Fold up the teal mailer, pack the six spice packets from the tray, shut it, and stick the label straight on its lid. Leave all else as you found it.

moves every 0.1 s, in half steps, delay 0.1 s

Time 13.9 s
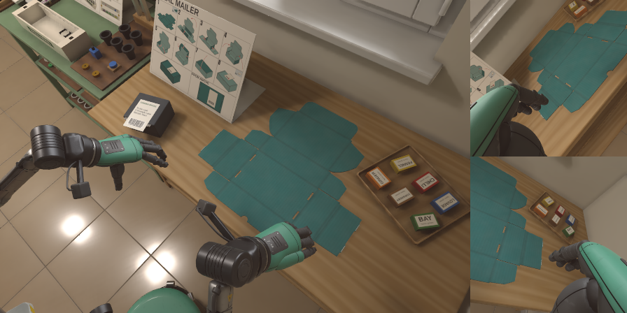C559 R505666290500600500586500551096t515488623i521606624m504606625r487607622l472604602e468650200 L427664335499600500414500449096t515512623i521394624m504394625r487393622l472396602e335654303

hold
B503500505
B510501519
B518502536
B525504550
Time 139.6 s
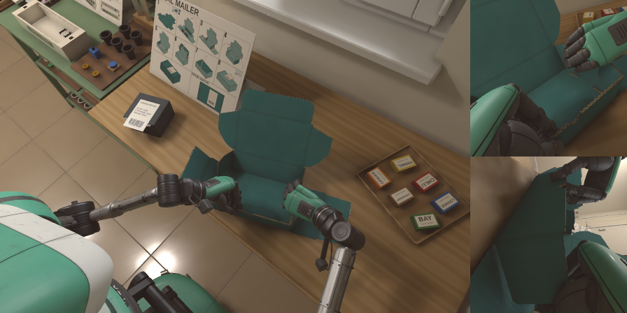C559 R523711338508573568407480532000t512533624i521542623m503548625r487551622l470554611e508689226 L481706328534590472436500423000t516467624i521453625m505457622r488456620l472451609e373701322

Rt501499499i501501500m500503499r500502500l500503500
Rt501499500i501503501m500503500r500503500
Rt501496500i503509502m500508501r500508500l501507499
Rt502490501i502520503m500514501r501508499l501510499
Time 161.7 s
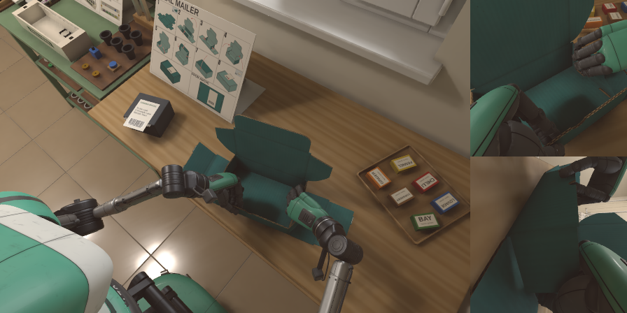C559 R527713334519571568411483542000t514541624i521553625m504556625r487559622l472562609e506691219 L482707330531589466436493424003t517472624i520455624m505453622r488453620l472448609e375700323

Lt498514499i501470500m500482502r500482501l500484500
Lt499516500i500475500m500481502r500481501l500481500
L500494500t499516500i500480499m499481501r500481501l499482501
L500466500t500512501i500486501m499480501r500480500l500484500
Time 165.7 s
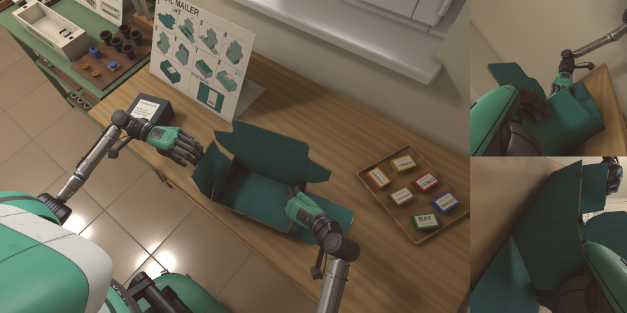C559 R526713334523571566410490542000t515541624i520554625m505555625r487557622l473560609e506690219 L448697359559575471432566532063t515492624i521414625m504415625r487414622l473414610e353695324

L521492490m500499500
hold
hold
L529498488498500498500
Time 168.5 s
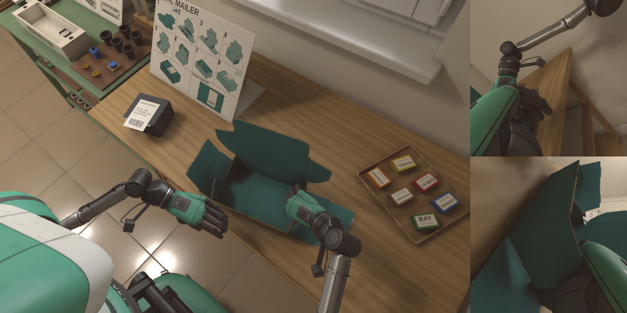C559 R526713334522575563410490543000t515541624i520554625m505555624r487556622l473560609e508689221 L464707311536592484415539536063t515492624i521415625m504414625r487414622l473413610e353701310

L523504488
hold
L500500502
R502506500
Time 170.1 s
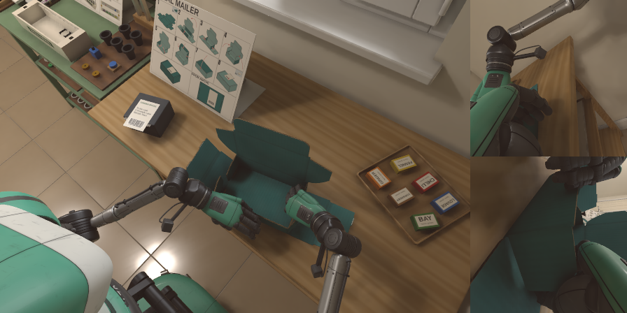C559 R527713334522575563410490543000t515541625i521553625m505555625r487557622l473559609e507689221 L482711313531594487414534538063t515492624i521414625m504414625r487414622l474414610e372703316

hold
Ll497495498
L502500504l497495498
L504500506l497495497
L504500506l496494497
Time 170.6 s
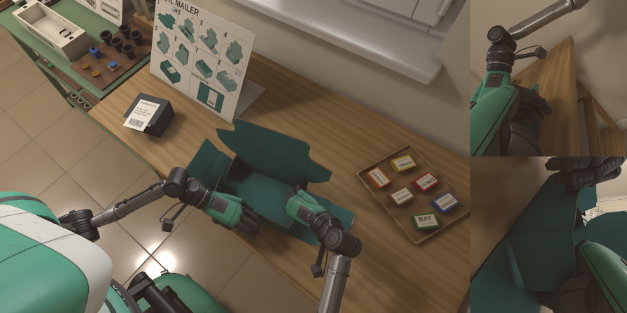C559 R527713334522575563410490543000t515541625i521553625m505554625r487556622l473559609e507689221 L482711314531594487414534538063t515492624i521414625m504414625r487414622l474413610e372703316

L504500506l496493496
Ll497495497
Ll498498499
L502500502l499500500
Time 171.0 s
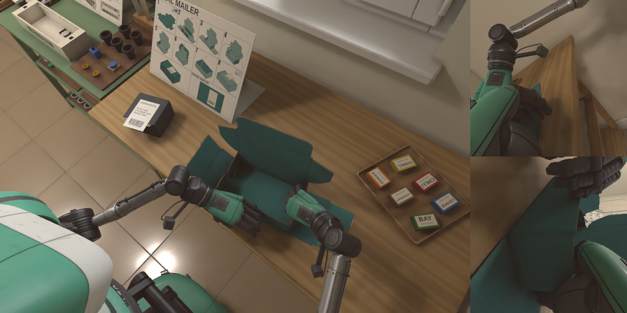C559 R527713334522575563410490543000t515541625i521554625m505554625r487556621l473559609e507689221 L483711315531594487414534538063t515492624i521414625m504414625r487414622l471407606e373703317

Ll499501501
Rt506518492i499488494r500499500l500499500 Ll499501501
R500508498500500500500t506515494i499491496m500494497 Ll499501501
R500508498504500498500t505513495i499492496 Ll499501501
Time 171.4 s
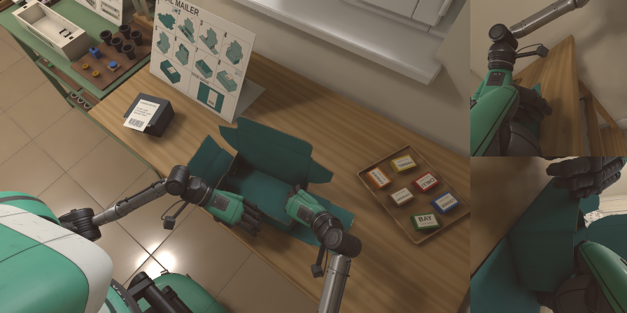C559 R527713334522575563410490543000t515541625i522553625m505554625r487556622l473559609e507689221 L483711315531594487414534538063t515492624i521414625m504414625r487414622l471408607e373703317

R500508498508500495500t505512496i498493498m500495498 Ll499501501
R500508498510500495500t505511496i499493497r500499500 Ll499501501
R500508498510500495500t504510496 Ll499501501
R500508498508500495500t504510497i500494497m500495498 Ll500502501
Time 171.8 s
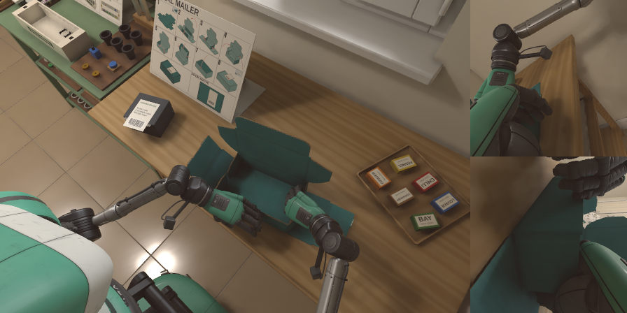C559 R527713334524570567410490543000t515541625i521554625m505555625r487556622l473558609e506690219 L483711315531594487414534538063t515492624i521414625m504414625r487414622l471410608e373703317

R500506498506500498500t504510497
Rt504509497m500496498
Ll500501500
Ll500501500
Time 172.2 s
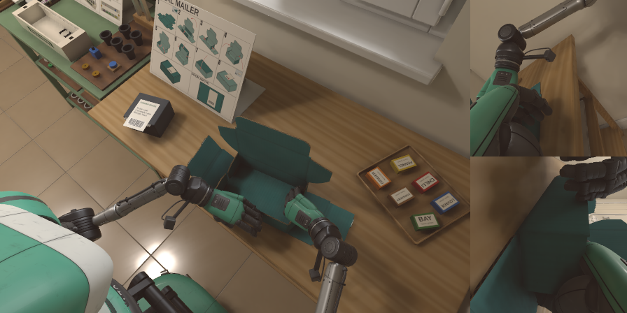C559 R527713334525567570410490542000t515540624i521553625m505554625r487556622l473558609e505691217 L483711315531594486414534538063t515492624i521414625m504414625r487414622l472412609e373703317

Ri499495498r500498499
hold
hold
Rt504514495i499492497m500494497l499499500
Rt504519493i499489495m500493496r501497499 Ll500499500
hold
Rt504519493l500498499
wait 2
L498500496
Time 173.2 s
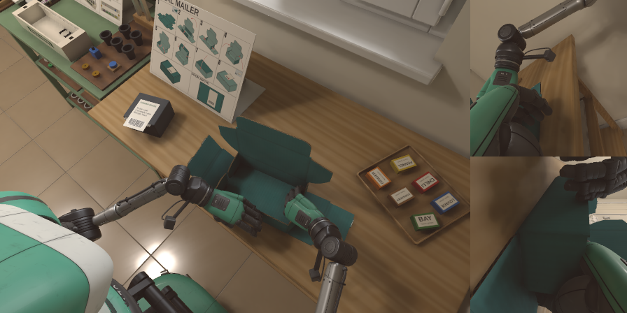C559 R527714334525567570410490542000t515541624i521553624m504554625r487555622l472557609e505691217 L483711315531594486414534538063t515492624i521414625m504414625r487414622l472411609e373703317

L496500494
L495500492
L497500492
hold
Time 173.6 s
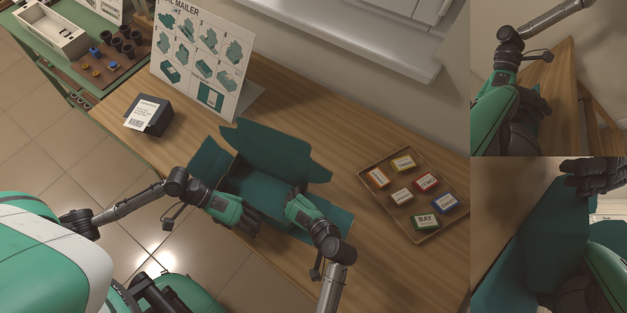C559 R527714334525567570410490542000t515541624i521553624m504554625r487555622l472557609e505691217 L482711314531594486414534538063t515492624i521414625m504414625r487414622l472411609e372703316

hold
hold
L473496494500506498500
L445490492498508494500
L425488512495506492500e427492491
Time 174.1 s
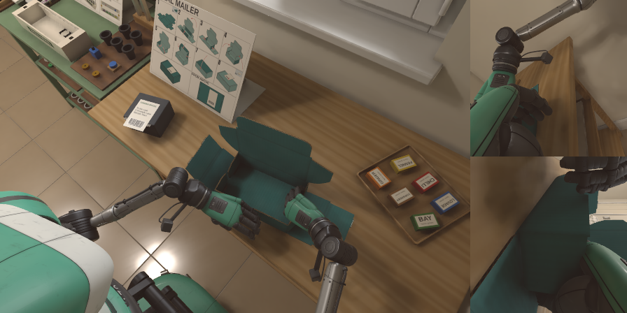C559 R527714334525567570410490542000t515541624i521553624m504554625r487555622l472557609e505691217 L480711313532594486415535540063t515492624i521414625m504414625r487414622l472411609e370703316

L412488535495504492500e417484490
L407488547495502490500e411476491
L406486551495500490500e413472487
L406486551493500490500e420472482
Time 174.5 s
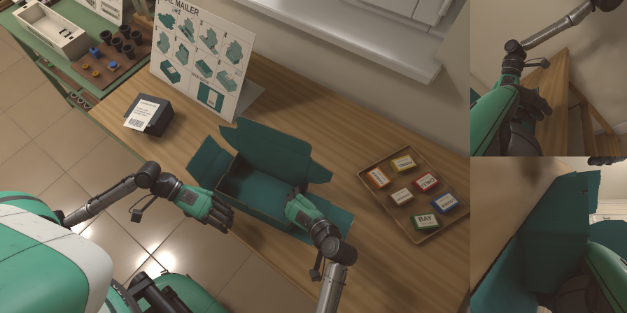C559 R527714334525567570410490542000t515541624i521553624m504554625r487555622l472557609e505691217 L462708318537591482419542541063t515492624i521414625m504414625r487414622l472411609e352699314

L406486553493500490500e432472477
L406486557495502490500e446474474
L408486561495502490500e460480475
L412486563493500490500
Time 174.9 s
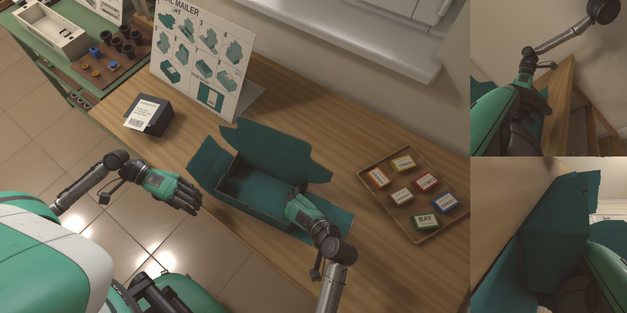C559 R527713334525567570410490542000t515541624i521553624m504554625r487555622l472557609e505691217 L442704330545587479422549539063t515492624i521414625m504414625r487414622l472411609e337694308

Ri499489496m500493497l501499500 L423488566493500490500
L454490580
L487492593498502496500
L519494599
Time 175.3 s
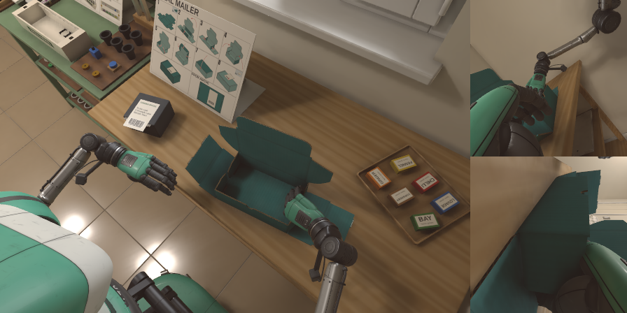C559 R526713334525567570410490542000t514541624i520553625m504554625r487555622l473557609e505691217 L427701344550583475426556537063t515492624i521414625m504414625r487414622l472411609e334691308

L541498595500504498500
R502506500 L559502586500506500500
L566504575500508500500
L545502545
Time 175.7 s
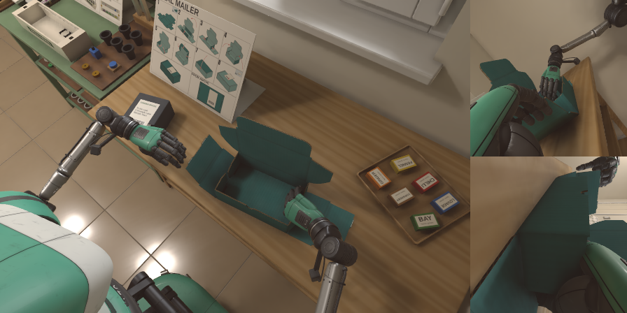C559 R526714334525567570410490542000t514541624i520553625m503554625r487555622l473557609e505691217 L435701365551582472428558539063t515492624i521414625m504414625r487414622l472411609e346690327

L519500515
hold
L500500500
L504500500
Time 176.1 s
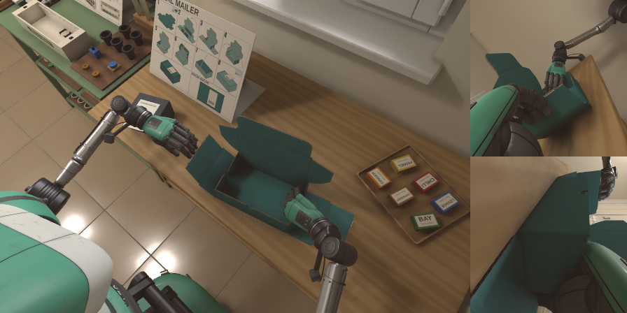C559 R527714334525567570410490542000t514541624i520553625m503554625r487555622l473557609e505691217 L440701370550582471429558541063t515492624i521414625m504414625r487414622l472411609e352689333

L523494490498500494500
L543486481493500488500
L550478474491500487500
L552476472493500486500
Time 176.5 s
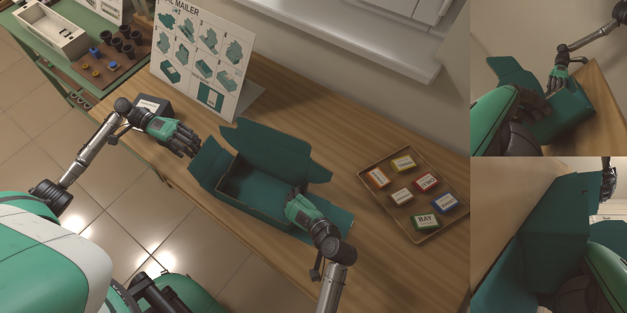C559 R527714334525567570410490542000t514541624i520553625m503554625r487555622l473557609e505691217 L445700368554579470432562539063t515492624i521414625m504414625r487414622l472411609e355691332

L552482472495500488500
L554488470495500490500
L556492470495500492500
Rl499499500 L556494470496500494500
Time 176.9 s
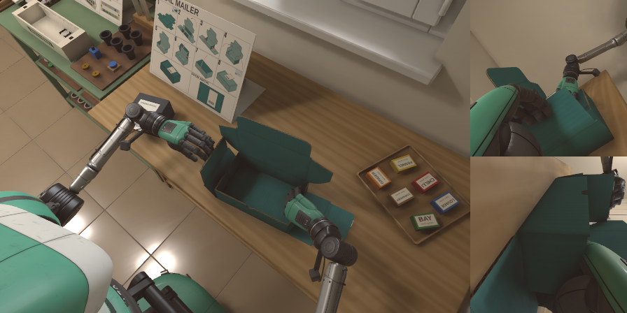C559 R527714334525567570410490542000t514541624i520553625m503554625r487555622l473557609e505691217 L457696362560572466437569536063t515492624i521415625m504414625r487414622l472411609e361694330

L554500470498500496500
L554508468
L552518470504500506500
Rl501498500 L548528474509498517500
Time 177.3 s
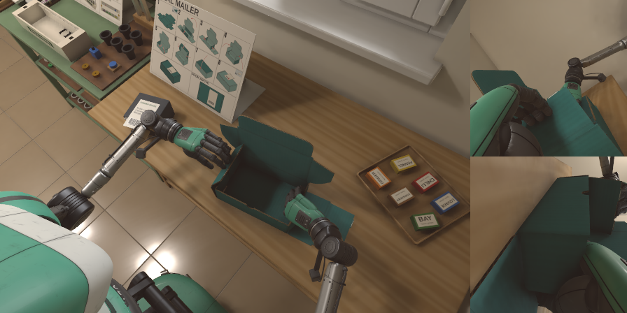C559 R527714334525567570410490542000t514541624i520553625m503554625r487555622l472556609e505691217 L469696355562570465440572535062t515492624i521415625m504414625r487414622l472411609e368696329

L537536481519498533500
L523538488523498542500m500499501
L512526495516498529500
L504510500507500510500
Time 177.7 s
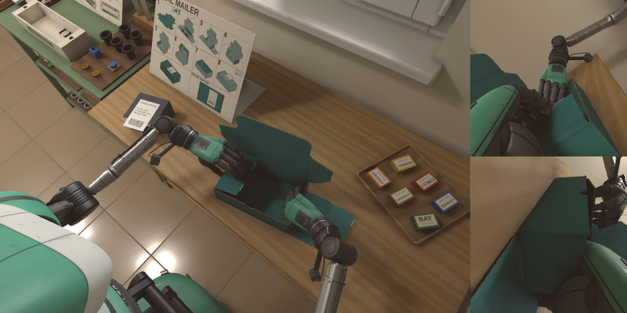C559 R526713334525567570410490542000t514541624i520553625m503554625r487555622l472556610e505691217 L476703351546585474426553542063t515492624i521415625m504414625r487414622l472411609e371694333

hold
Rt505518493l501497499
L500502500500500502500t500497500i500503500r500503500l500503500
L496506502505500510500t500495500i500505500r500505500l500505500
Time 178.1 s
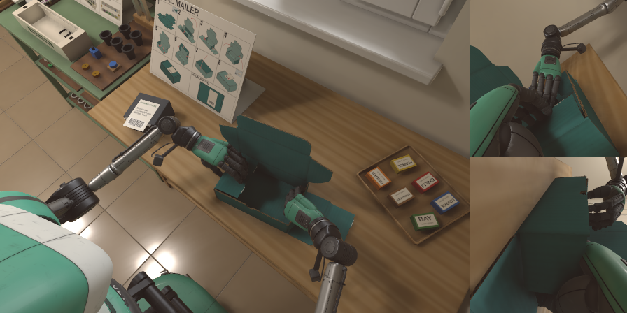C559 R526713334525567570410490542000t514540624i520553625m503554625r487555622l472556610e505691217 L476705351542588476424548544063t515492624i521414625m504413626r487414622l472411609e371693334

L494512504509500517500t500495500i500501500l500505500
L496514504512500521500t500495500r500505500l500504500
L500514502514500523500t500496500r500505500l500505500
L500512500514500523500t500496500r500501500
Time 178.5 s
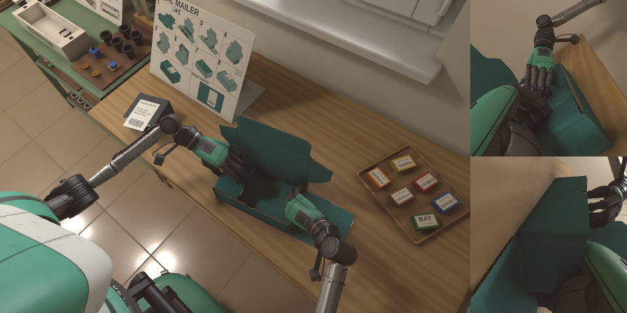C559 R526713334525567570410490542000t514540624i520553625m503554625r487555622l472556610e505691217 L475707352533593481420538546058t515487624i521415625m504413626r487419622l472417609e371691337

L500512500512500521500t500496500r500499500l500505500
L498512502509500519500l500505500
L498512502509500517500t500497500l500505500
L498510502509500513500t500497500l500505500
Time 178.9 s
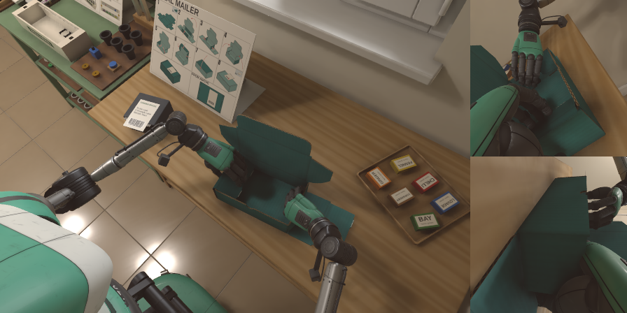C559 R526713334525567570410491542000t514540624i520553625m503554625r487555622l472556610e505691217 L474709352518598490415520549053t515483624i521415625m504414626r487419622l473424609e374688340

L498510502505500510500t500497500l500505500
L496508502502502504500t500497500l500505500
L496506502500504498500t500497500l500502500
L496504504498504496500t500497500l500499500
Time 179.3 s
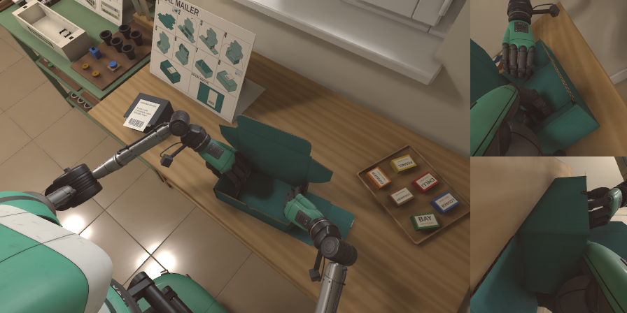C559 R526713334525567570410490542000t514540624i520553625m503554625r487555622l472556610e505691217 L473711353511599494414512550050t515479624i521415625m504414626r487418622l472429609e375687342

L494504504496504496500t499497500
L494504502496504496500t499497500
L494504502498504498500t500497500
L494504504498504498500t500497500
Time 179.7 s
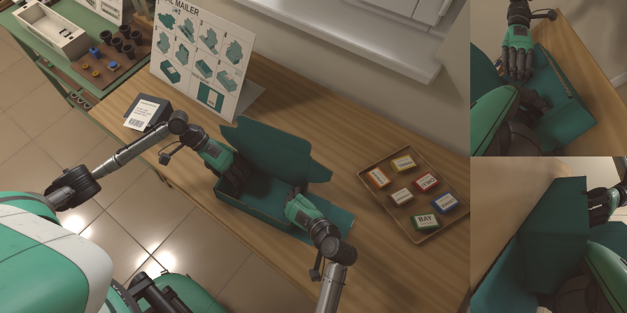C559 R526713334525567570410490542000t514540624i520553625m503554625r487555622l472556610e505691217 L472712353514599492416516553047t515476624i521414625m504414626r487418622l472427609e374687341

L496504504498504496500t500497500l501500500
Lt500497500i500501500
Ri501490496m501494497r500499500l502496499 Lt500497500
L498500500498500500500t500497500l501500500
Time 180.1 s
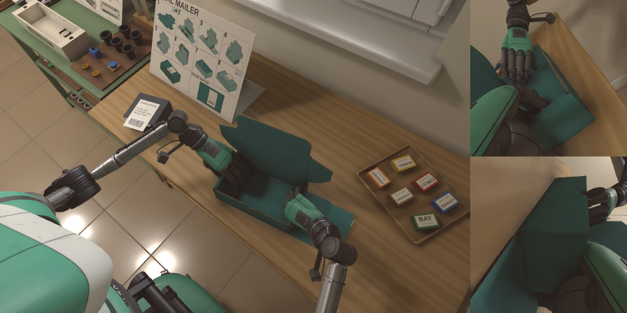C559 R526713334525567570410490542000t514540624i520553625m503554625r487555622l472556610e505691217 L471712354516598491418518555043t515472624i521414625m504414626r487418622l472426609e373687341

Lt500497500l501500500
Lt500497500l500499500
hold
Lt500498500
Lt500498500
